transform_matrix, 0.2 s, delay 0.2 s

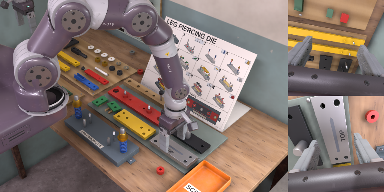R 396 -360 55, -1 1 -100, -100 1 1, 72. L 398 502 163, 0 0 -100, 0 100 0, 94. Base. Camera -303 -929 934, 56 56 -61, 71 -71 0
right matrix: -0.010 -1.000 -0.006 0.396 -1.000 0.010 0.009 -0.360 -0.009 0.006 -1.000 0.055; gripper: 0.072
left matrix: -1.000 0.000 -0.002 0.398 0.000 1.000 -0.001 0.502 0.002 -0.001 -1.000 0.163; gripper: 0.094
base: 0.000 0.000 0.000

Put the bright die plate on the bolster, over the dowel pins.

right matrix: -0.004 -1.000 -0.001 0.397 -1.000 0.004 0.001 -0.361 -0.001 0.001 -1.000 0.052
left matrix: -1.000 0.000 -0.001 0.398 0.000 1.000 -0.001 0.503 0.001 -0.001 -1.000 0.163
